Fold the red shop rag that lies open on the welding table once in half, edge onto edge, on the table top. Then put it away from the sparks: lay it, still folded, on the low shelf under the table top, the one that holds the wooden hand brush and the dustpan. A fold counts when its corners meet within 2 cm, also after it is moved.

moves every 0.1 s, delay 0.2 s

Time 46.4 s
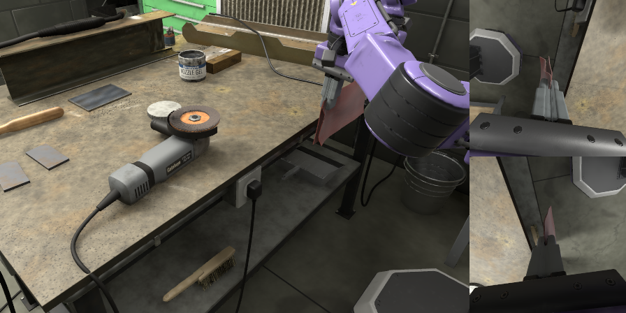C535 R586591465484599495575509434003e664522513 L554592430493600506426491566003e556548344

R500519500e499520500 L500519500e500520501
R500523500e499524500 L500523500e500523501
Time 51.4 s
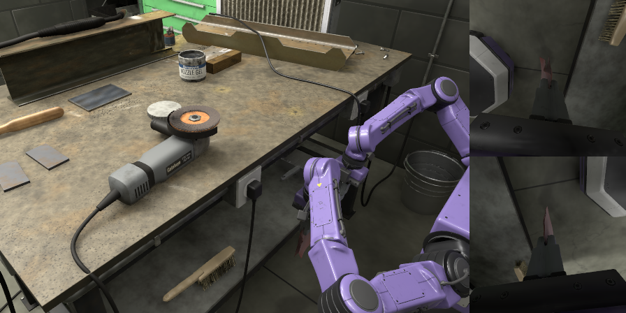C535 R586690465484599495575509434003e664621512 L554690431493600506426491566003e556647344

hold
R494508506503500503500 L494508505503500503500
R487516513507500507500 L487516512506500507500
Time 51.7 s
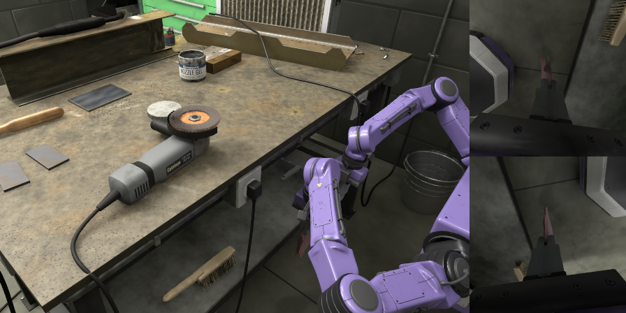C535 R586690465484599495575509434003e664621513 L554690431493600506426491566003e556647344

R478525520511500512500 L479526519510500511500
R472531525514500515500e491504497 L473532525514500515500
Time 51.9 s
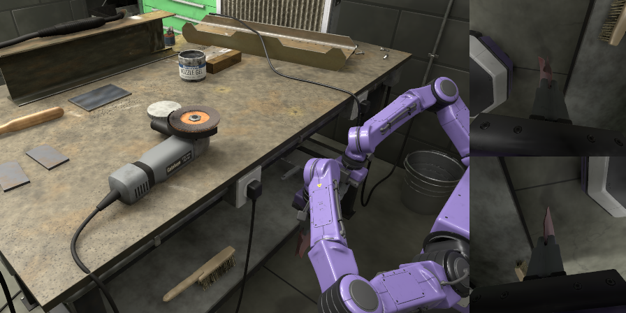C535 R583693467480598499574514434003e664621512 L552693433489599509426486566003e555647344

R469534529516500517500e489505495 L469535528516500517500
R466535531517500518500e486506493 L466536530517500519500
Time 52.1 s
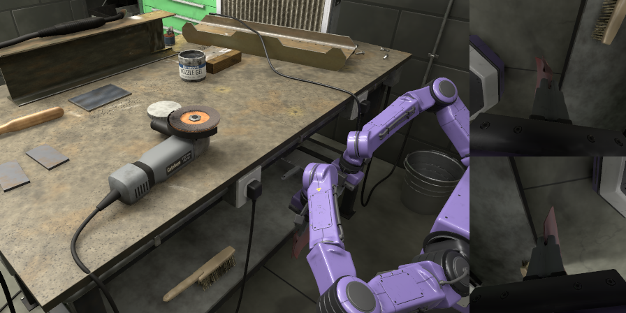C535 R580697470474597505573522435003e662622512 L549697435484598514427479565003e555650344

R464533533517500519500e484506490 L464534533518500519500
R461531535517500520500e481508489 L461531535518500520500
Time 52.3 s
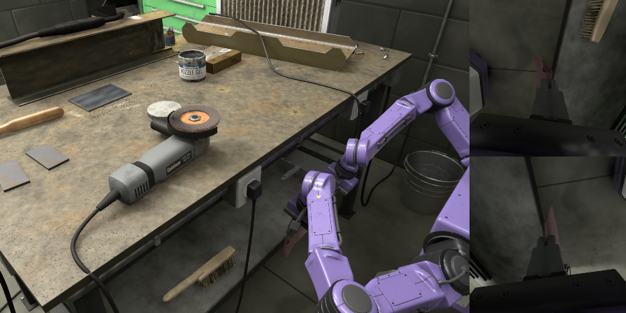C535 R573704476463592515569538438003e660623511 L542704441472593524430463561003e554652344

R458527538517500520500e479511489 L458527538518500520500
R455524541517499519500e477515490 L455524540518501520500
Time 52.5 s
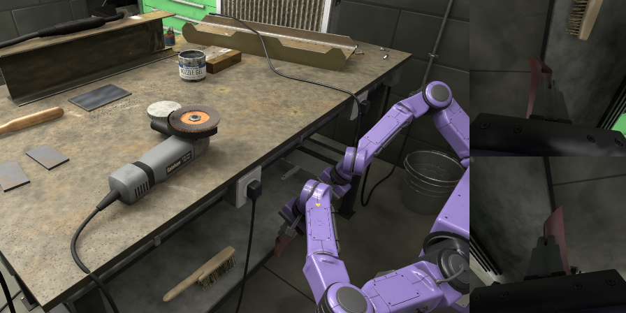C535 R567709482454586523564550442003e657624509 L536709447463587533435450557003e553655345

R452519544518499519500e476520491 L452520543518501520500
R450516546518499519500e475526493 L449517546518501520500
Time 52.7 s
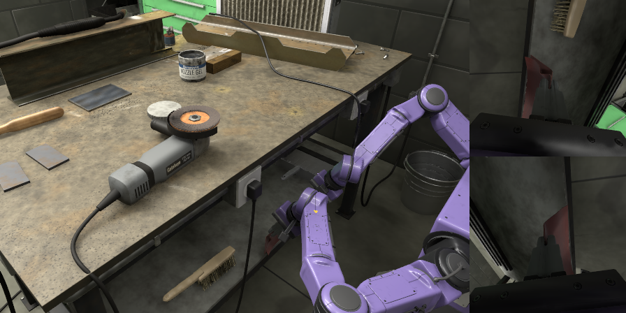C535 R562712487448580529560559446003e654626508 L530712452456581539439442553003e552656347

R447513549518500520500e475533495 L447513548517500520500
R446511550517500520500 L446511550517500519500
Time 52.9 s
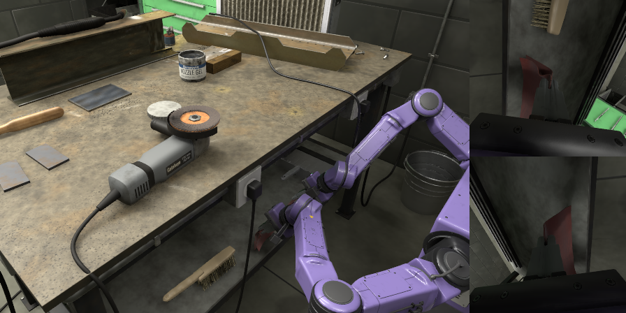C535 R552715495438569537552572454003e650630506 L520716461446570548448428546003e550658351

R446509551517500520500 L445510550517500519500
R449509548516500518500 L448510547516500518500
